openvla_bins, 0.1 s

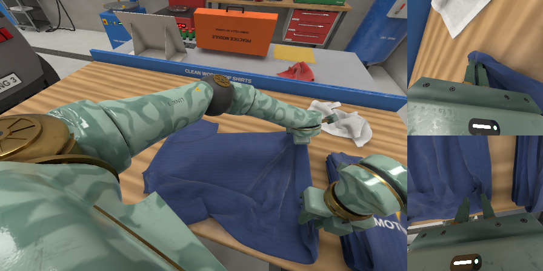R 267 215 406, -1 67 74, 95 23 -19, 26. L 379 -15 651, 43 10 90, 1 99 -11, 4. Base. Head 43 49. Camera 1332, 0 -66 -75

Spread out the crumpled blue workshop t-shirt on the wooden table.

128 132 132 128 128 128 61 128 128 128 128 128 128 5 128 128 128 128 128
